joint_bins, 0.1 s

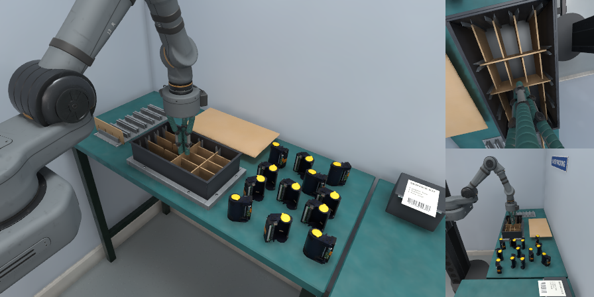R joints -12 11 39 121 -6 23 55, 539 34 76, 1 0 -100, -87 -49 -1, 7. Torso joints 799. Base. Camera -11 -466 613, 68 45 -58, 57 -82 4

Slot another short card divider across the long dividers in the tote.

128 128 128 128 128 128 128 1 128 128 128 128
